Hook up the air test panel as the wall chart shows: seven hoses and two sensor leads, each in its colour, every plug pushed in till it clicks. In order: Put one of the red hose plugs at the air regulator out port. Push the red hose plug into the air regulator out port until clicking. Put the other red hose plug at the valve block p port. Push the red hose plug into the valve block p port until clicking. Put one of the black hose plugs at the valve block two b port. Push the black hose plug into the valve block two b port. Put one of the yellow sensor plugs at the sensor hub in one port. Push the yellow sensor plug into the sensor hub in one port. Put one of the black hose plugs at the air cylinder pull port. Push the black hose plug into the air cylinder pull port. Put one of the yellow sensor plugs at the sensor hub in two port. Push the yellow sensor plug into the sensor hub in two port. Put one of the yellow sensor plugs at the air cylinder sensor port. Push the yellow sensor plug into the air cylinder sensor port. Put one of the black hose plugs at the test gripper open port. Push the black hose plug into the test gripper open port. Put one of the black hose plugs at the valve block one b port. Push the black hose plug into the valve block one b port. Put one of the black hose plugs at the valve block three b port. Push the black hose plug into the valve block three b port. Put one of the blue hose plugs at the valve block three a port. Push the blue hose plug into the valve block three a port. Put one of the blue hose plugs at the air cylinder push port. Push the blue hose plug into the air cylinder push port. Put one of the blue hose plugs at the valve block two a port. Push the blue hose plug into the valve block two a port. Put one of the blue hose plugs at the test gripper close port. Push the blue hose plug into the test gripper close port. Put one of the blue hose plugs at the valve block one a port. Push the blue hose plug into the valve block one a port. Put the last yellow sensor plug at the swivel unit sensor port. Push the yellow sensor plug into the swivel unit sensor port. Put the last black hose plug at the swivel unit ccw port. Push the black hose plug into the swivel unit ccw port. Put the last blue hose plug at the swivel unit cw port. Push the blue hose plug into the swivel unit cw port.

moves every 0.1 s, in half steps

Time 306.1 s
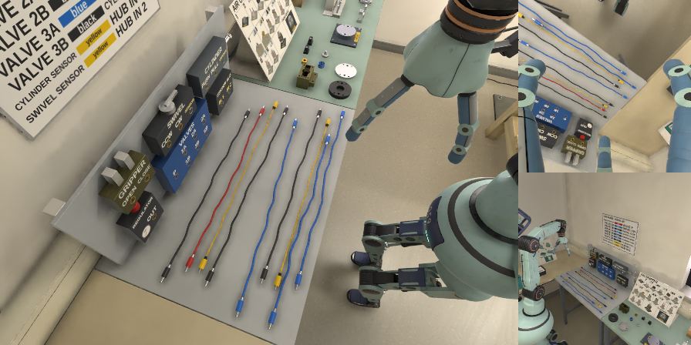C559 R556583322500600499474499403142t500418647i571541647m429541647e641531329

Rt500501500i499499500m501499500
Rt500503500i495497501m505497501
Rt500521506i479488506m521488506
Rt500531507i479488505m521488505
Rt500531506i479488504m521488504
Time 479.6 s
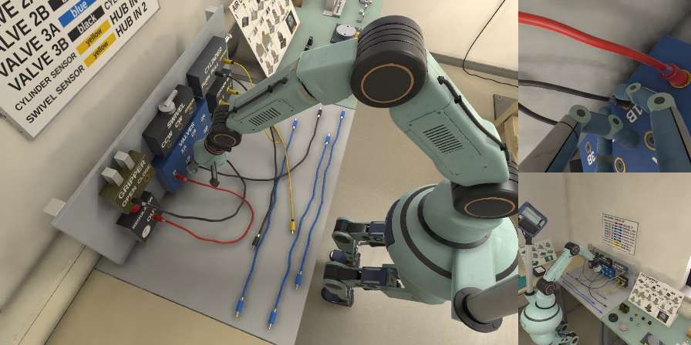C559 R459685367461591514414458530031t500528602i518511647m482511647e550573343

Ri500499500
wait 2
R510480496
R522460491500498500500
R530448488500488500500
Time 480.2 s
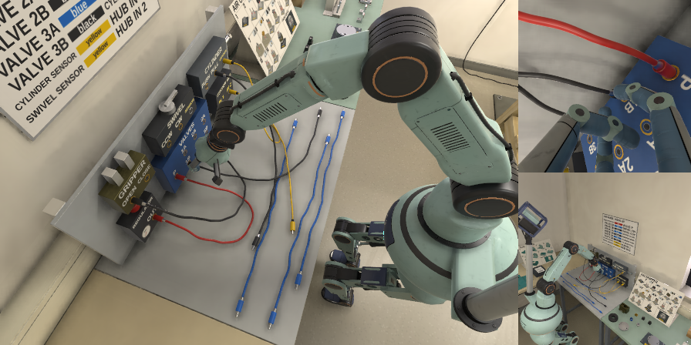C559 R462680365460591513414458529031t500528602i518511647m482511647e552570342

R532450487500476497500
R535454484500466497500
R539458477499462496500
R542462469499462496500
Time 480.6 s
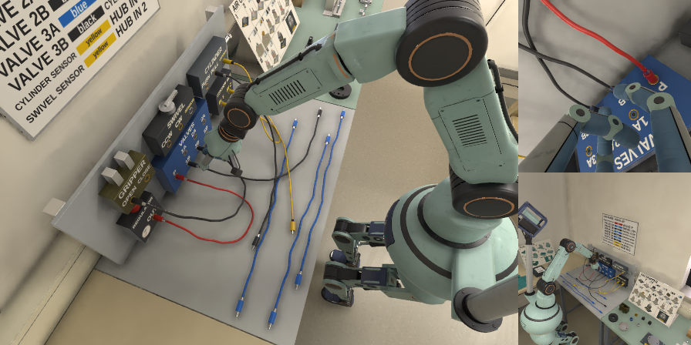C559 R470670361460591503409460507031t500528602i518511647m482511647e562561342

R542470466499462496500
R542478463500462497500
R542484460500462497500
R543490458500462497500
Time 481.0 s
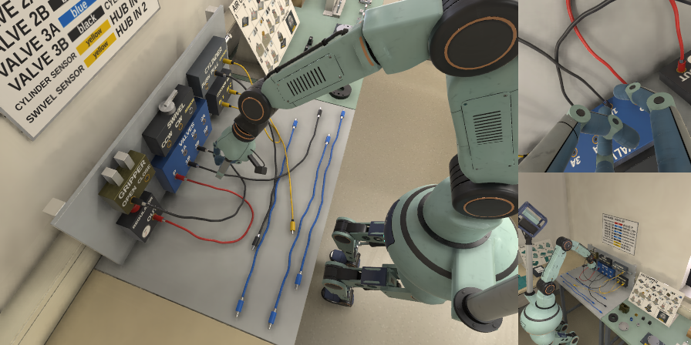C559 R480665353462592493410461481031t500528603i518511647m482511647e569555340

R544496456499462496500
R543502455499462496500
R541504453500462497500
R538508453502462496500
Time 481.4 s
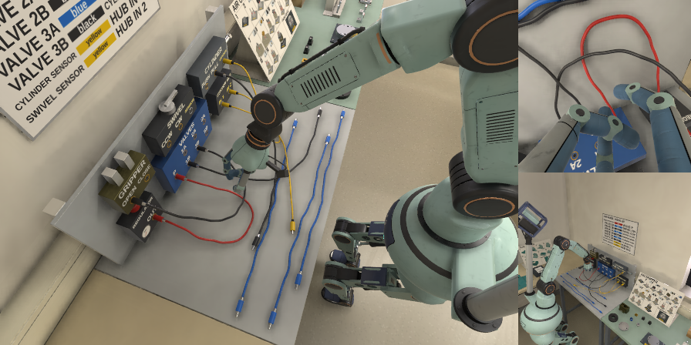C559 R489666342467593483418463456031t500528602i518511647m482511647e574552338

R538510453502462496500
R536514453500462497500
R534518452500462497500
R530522450500462497500
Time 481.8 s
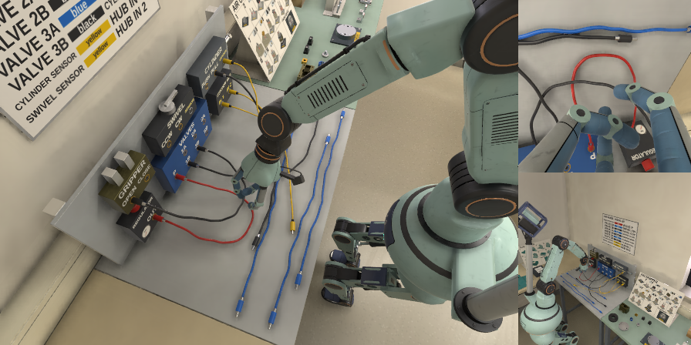C559 R497669332475594476433465434031t500528602i518511647m482511647e576551336

R527526450501462499500
R522532453501462499500
R517536454503464497500
R509538459501466499500
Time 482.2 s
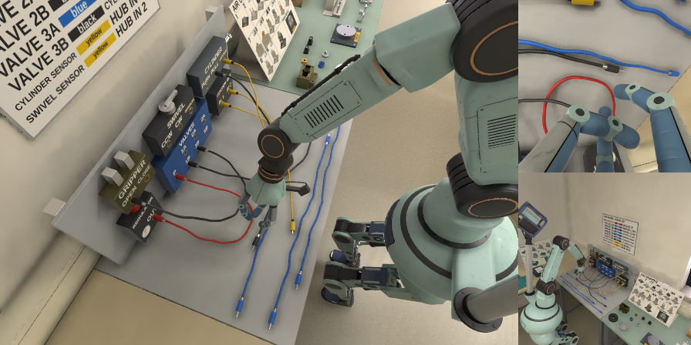C559 R502676321483594472454467418031t500528602i518511647m482511647e572552334

R503538468501470499500
R499532476501482499500
R499526482500492500500
R498514489
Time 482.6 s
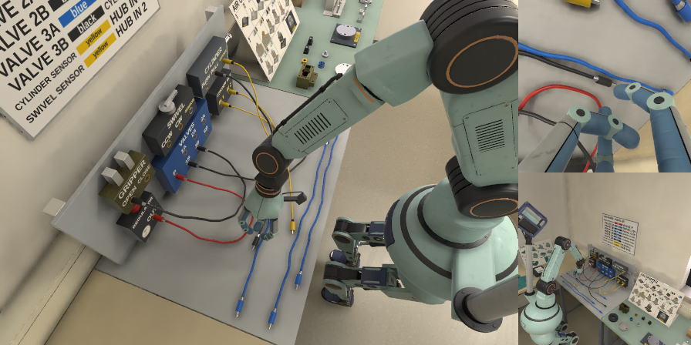C559 R502683316488595470464468412031t500528602i518511647m482511647e566556333

hold
R500500500500500500500
hold
R500502500
R504516499500502500500
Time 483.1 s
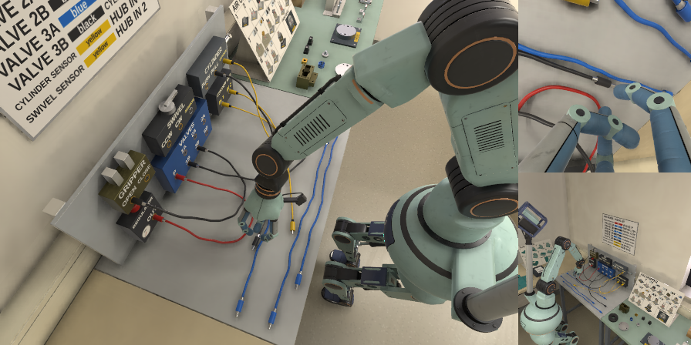C559 R502683316488595470464468412031t500528602i518511647m482511647e565557333

R508532500500504500500
R508540500500504500500
R504538499
R501528499
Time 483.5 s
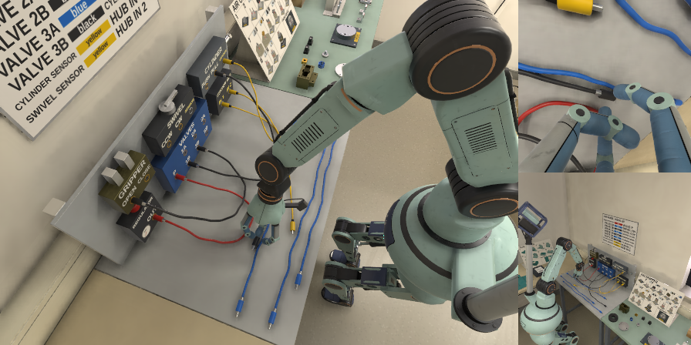C559 R504691316487595471462468413031t500528602i518511647m482511647e561560333

R501518499
R504510499
R509504497
R506502497m500499499
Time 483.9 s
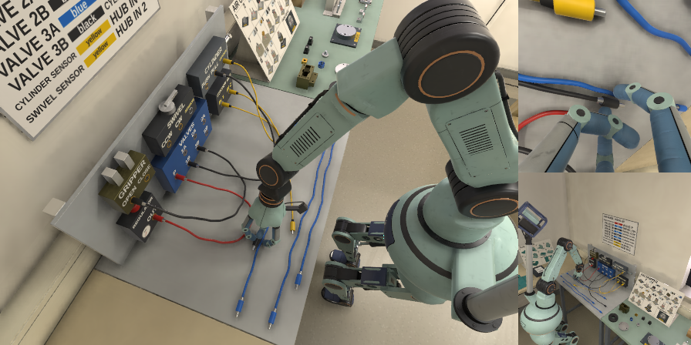C559 R505693316487595471462468413031t500528603i518511647m482511647e560561333

R501504499
R500506500m500499499
R500506500m500499499
R500504500
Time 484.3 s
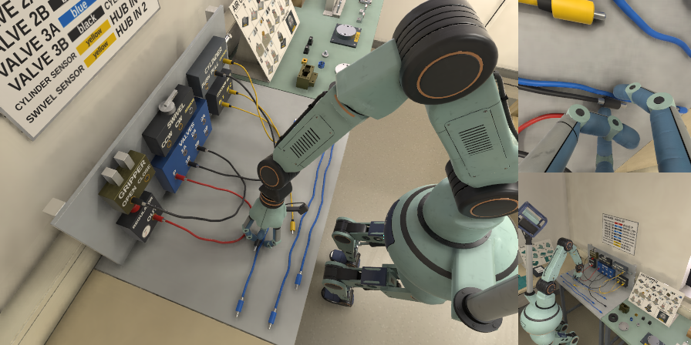C559 R505694316487595471462468413031t500528602i518511647m482510646e559561333

R500502500
Rm500500501
hold
Ri492495500m509495501
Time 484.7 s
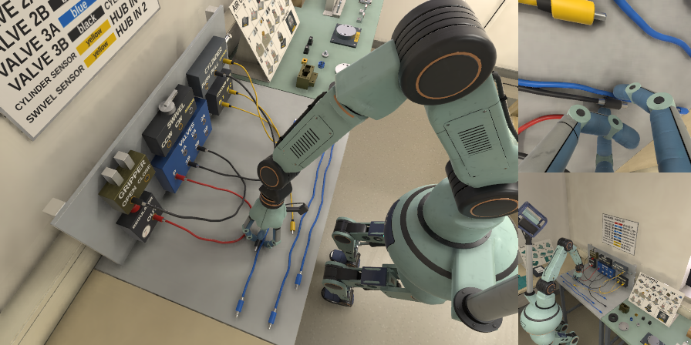C559 R505694316487595471462468413031t500528602i518510647m482510647e559561333

Ri482490490m518490490
Ri482490490m502499500
Ri482490489m516492491
Ri481493488m518493488
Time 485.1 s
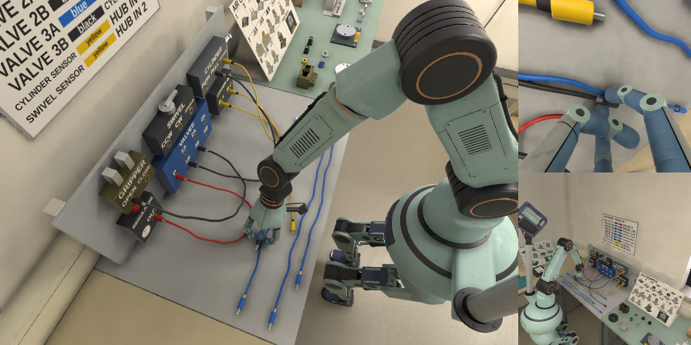C559 R505694316487595471462468413020t500528602i511503644m486505646e559561333

Ri481494488m519494489
Ri479497488
hold
hold
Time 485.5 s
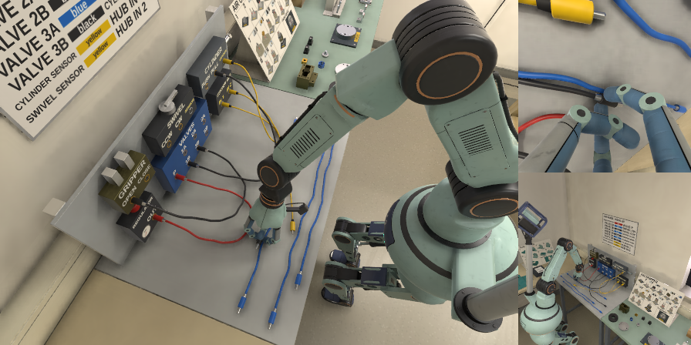C559 R505694316487595471462468413019t500528602i511501644m488502644e559561333

hold
R500480500
R500456503500502500500t500500498
R500440511500512500500
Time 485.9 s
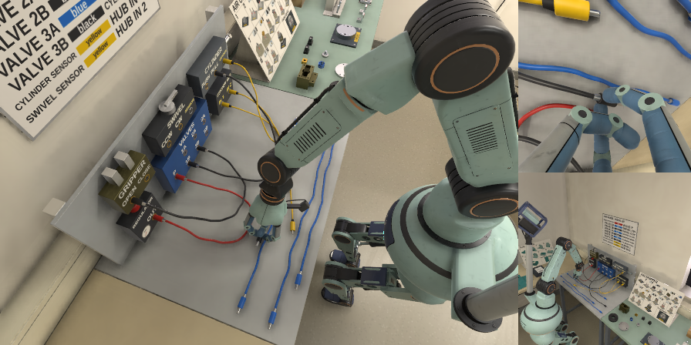C559 R505688316486595471461468414018t500528601i509501643m488501644e563559333

R495436521500524500500
R489440535499532499500
R486448549499536499500t500500501
R484458559500536500500
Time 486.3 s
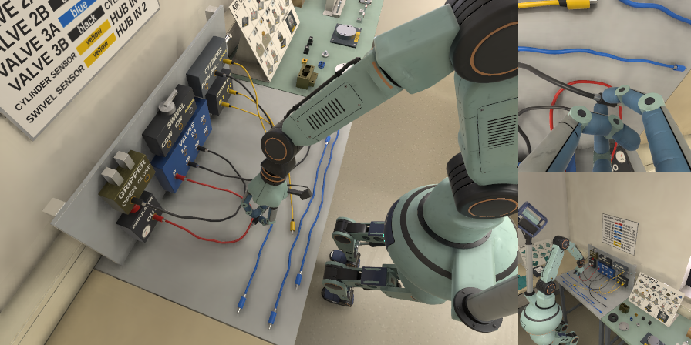C559 R502676325480595474441467426018t500528601i509501643m488501644e572552334

R482464563500536500500t500500502
R481472567500536500500
R479478569500536500500
R478482570501536499500
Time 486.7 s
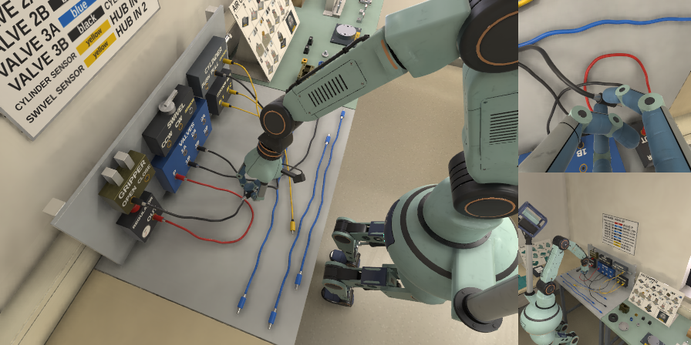C559 R497670340474594480423467445017t500528603i509501643m488501644e575551337

R478484570503536500500
R478488570501536501500
R478488573501538501500
R476492571500536500500
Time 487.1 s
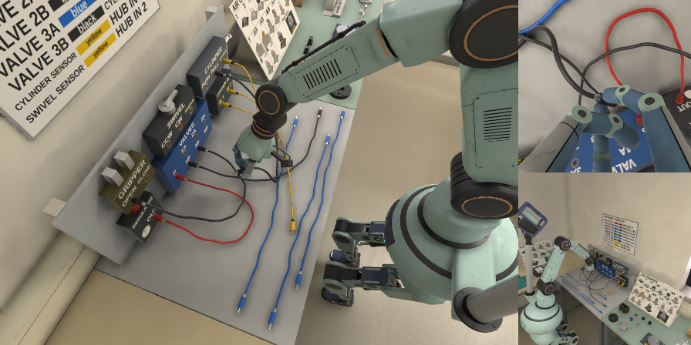C559 R493667353470595488412467465018t500528603i509501643m488501644e575552340

R475494570500536500500
R475496570503536500500
R475500570503536500500
R473506568500536500500
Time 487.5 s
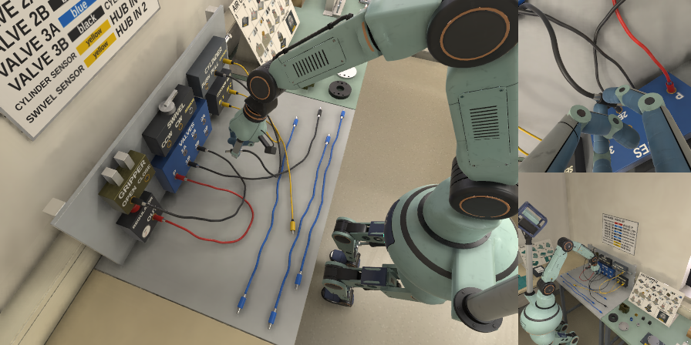C559 R486667370468595497406468492018t500528603i509501643m487501644e571555344

R471510568500538500500
R469518567501538501500
R468526563501536501500
R468532560501536501500
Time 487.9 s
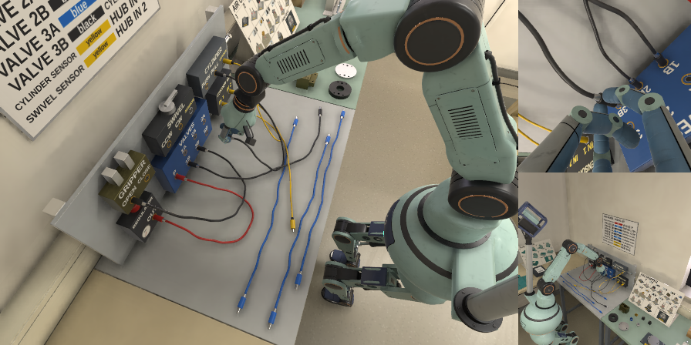C559 R480671385468595506407468519018t500528603i509501643m487501644e564561350

R467538555503534500500
R467546547503522500500
R467550538501510501500
R475546526
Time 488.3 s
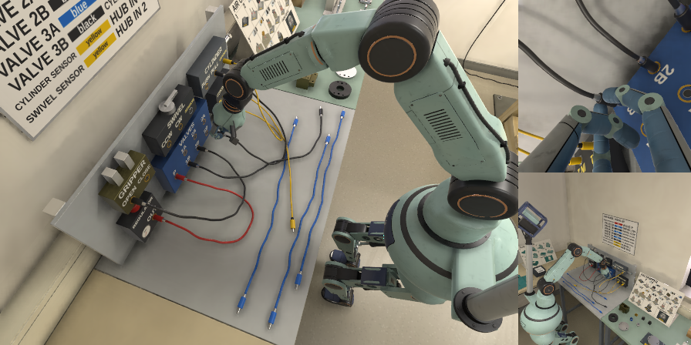C559 R472681395470595511411468532018t500528603i509501643m487501644e556571355

R484536512
R493520504
hold
hold
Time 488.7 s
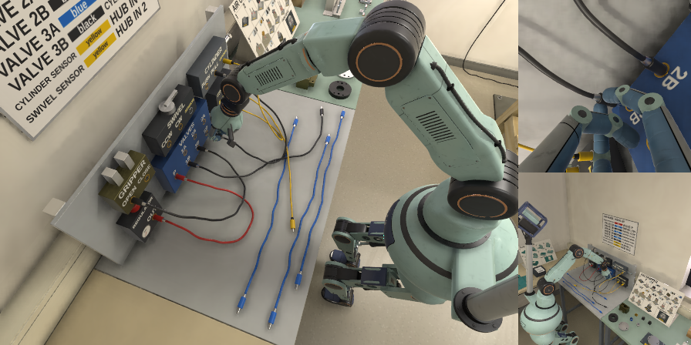C559 R471685395469595511411468531017t500528603i509501643m487501644e553575357

hold
R500500500500502500500
R497500500
R493498498500500500500
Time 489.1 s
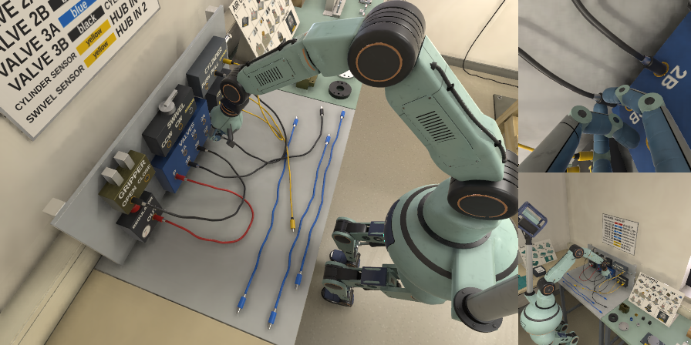C559 R471685395470595511411468532018t500528603i509501643m487501644e553575356

R490498498
R492500500
R493500501
R491500503
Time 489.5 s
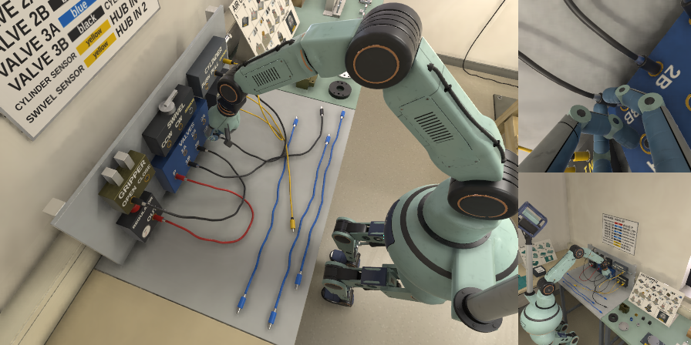C559 R469685395469595511411467532018t500528603i509501643m487501644e552576356

R491500503
R490500504
R490500504
R490500504501500501500
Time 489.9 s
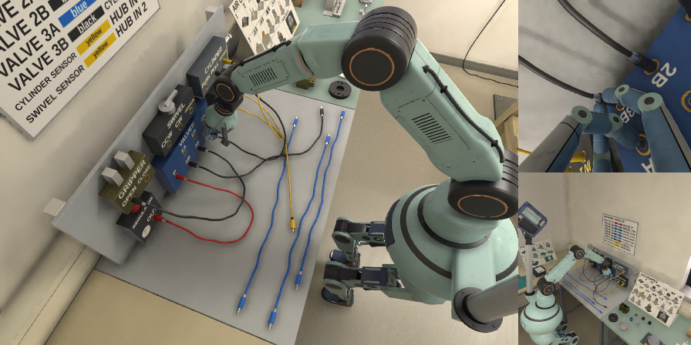C559 R467685396470595511411468532017t500528603i509500643m487501643e551577357

R490500504501500504500
R490500504503500509500
R493500504504500510500
R497500503504500510500
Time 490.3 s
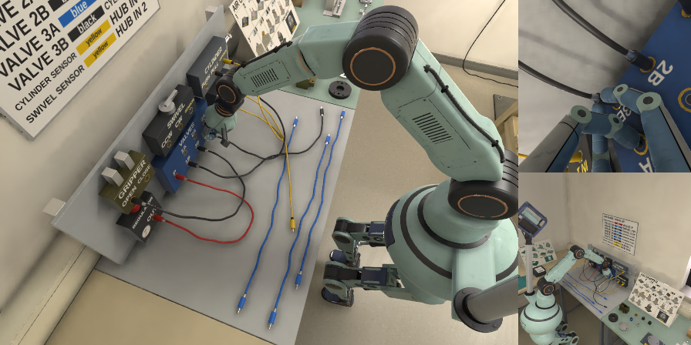C559 R465685397465593513413462531018t500528603i509498642m487499643e551577357

R501500499503500509500
R504500499503500509500
R504500499
hold
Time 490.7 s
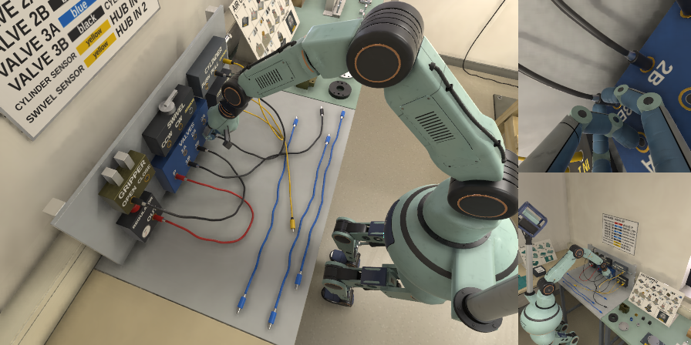C559 R466685396460591514415458531018t500528603i509499643m487500643e552575356

hold
Rt500500498i490501496m509500496
Ri508505499m492505499
hold
Ri509504499m491505498
Rt500500501i509506502m494505501
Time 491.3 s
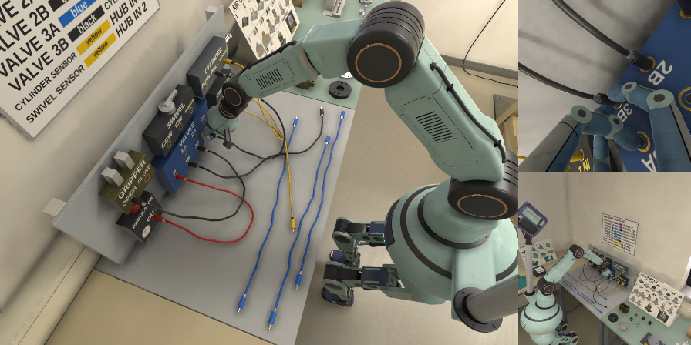C559 R466685396460591514415458531029t500528601i517504642m479505642e553575356

Rt500500502i503505504m501504503
Ri500504504m505502503
Ri497502503m505501503
Rm503501502
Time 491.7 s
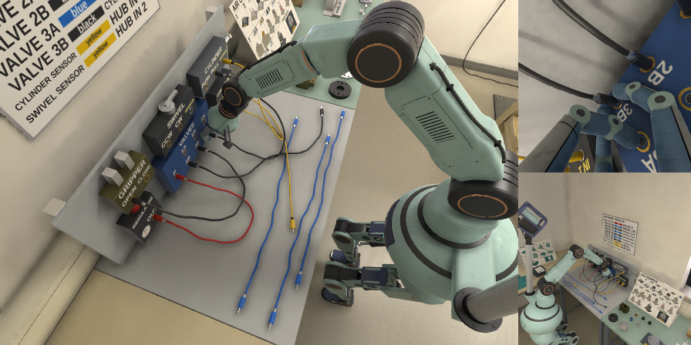C559 R466685396460591514415458531030t500528603i518509646m482509646e553575356

hold
hold
R513504496m501500500
R524506494
R523504495
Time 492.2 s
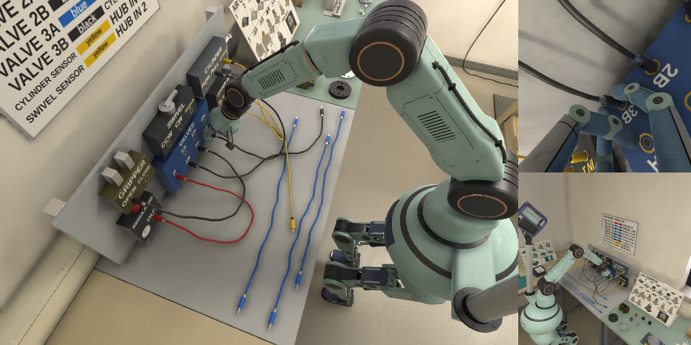C559 R469685396460591514415458531029t500528603i517509646m483509646e554574356

R516504496
hold
R503500500
hold
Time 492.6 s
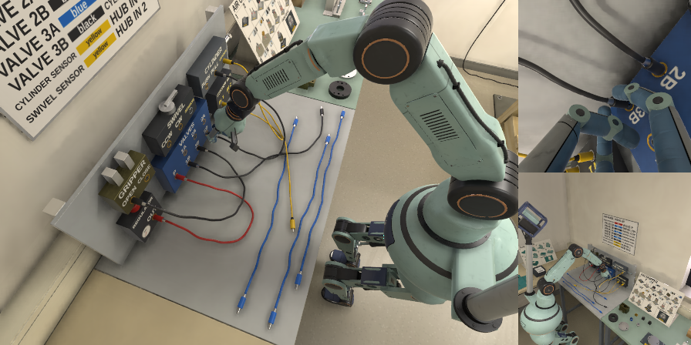C559 R471686395460591514415458531029t500528603i517509646m483509646e554573356

hold
Ri491496501m508495501
Ri490495500m510495500
Ri490494498m510494498
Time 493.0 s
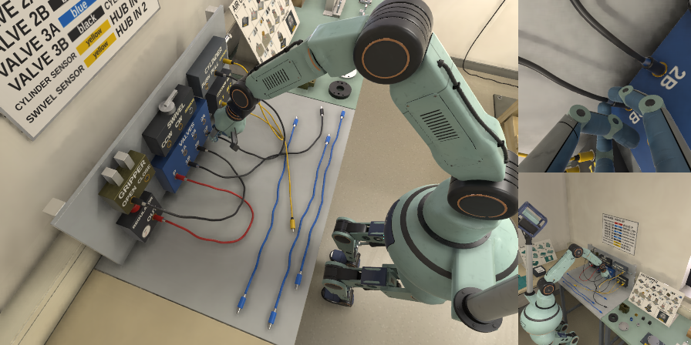C559 R471686395460591514415458531019t500528603i511506648m489506648e554573356

Ri490495497m507496498
Ri488494495m510495496
Rm515494493
Rt500500499m518493490
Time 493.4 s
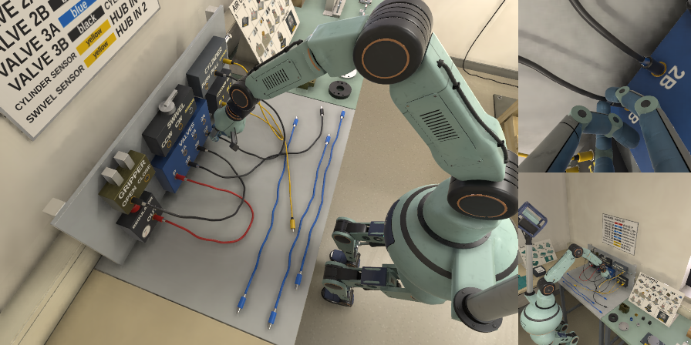C559 R471686395460591514415458531016t500528603i510504648m491504648e554573356

Ri489495494m520493488
Rm520494488
Rm521495488
hold
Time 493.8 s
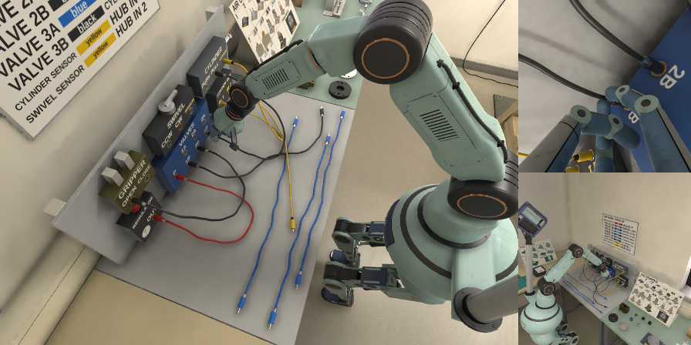C559 R470686396460591514415458531016t500528602i511503648m492503647e554573356

hold
R497500500
R491500503
R487500507
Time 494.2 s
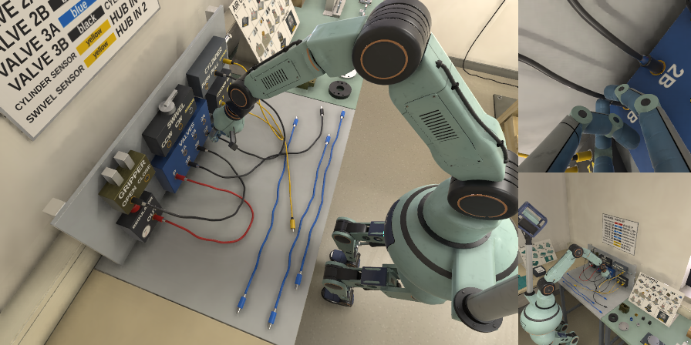C559 R470686396460591514415458531015t500528602i512500647m493500646e554573356

R483500508
R478498509
R477498508t500500499m501510500
R477498508m501518501
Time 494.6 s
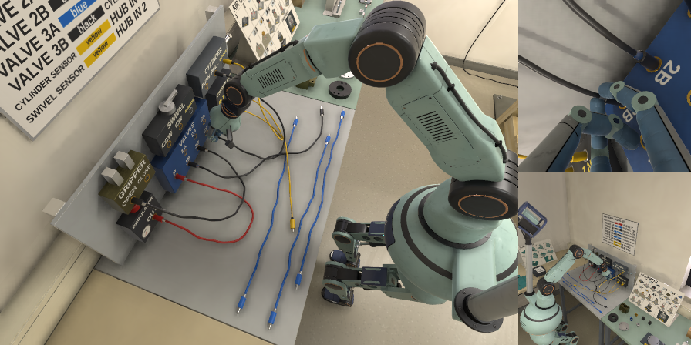C559 R467685397461591514414459531018t500528601i511493645m492494644e553575357

R478498509t500500501m498519502
R480500508501500501500m497520504
R483502508m499519505
Rm503516505
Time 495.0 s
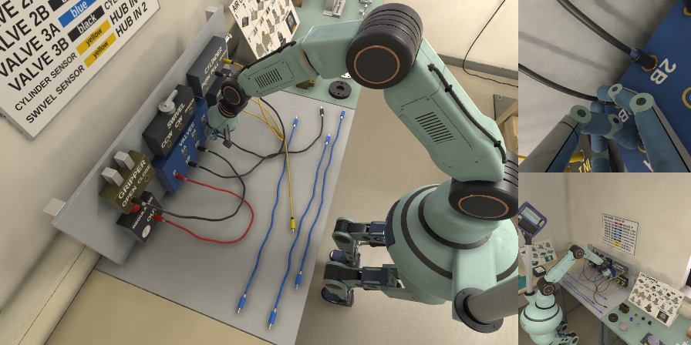C559 R466685397461591514414459531018t500528603i508493644m489496643e552576357

R486500508
R494500505
R503502500
R513502496
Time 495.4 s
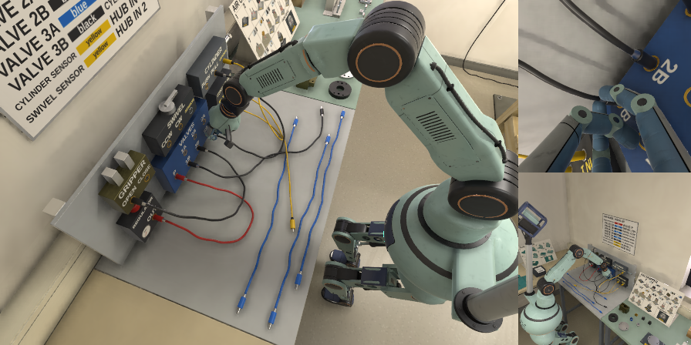C559 R467685397461591514414459531016t500528602i508498646m489500646e553575357

R520502495
R514502498t500500499m507502498
R506500500m512497495
R503500500t500500501m515494493
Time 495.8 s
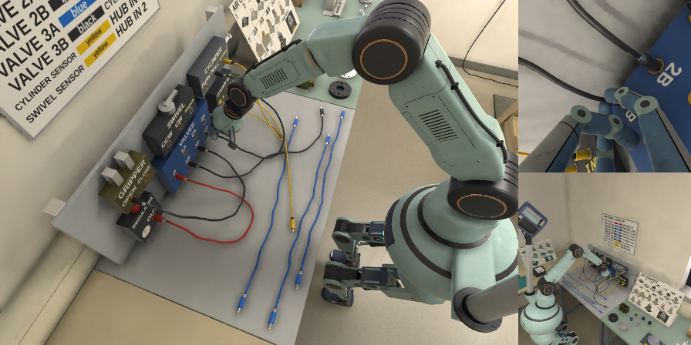C559 R469685396460591514415458531017t500528602i508503647m490507648e554573356

Rt500500501m514494494
Ri506504500m499503499
Ri508505500m492507500
Rt500500498i508506499m492506499
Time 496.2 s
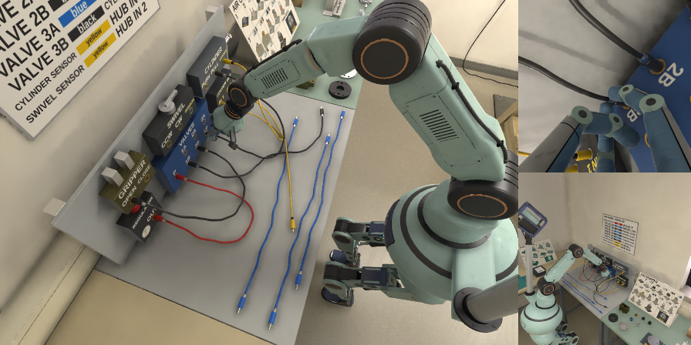C559 R470685396461591514415458531021t500528603i513506647m489509647e554573356

Ri509506499m490505499
Ri504503500m495501500
Ri501501500m498499500
Rm500498500
Rt500500501
Rt500500502i499500500
hold
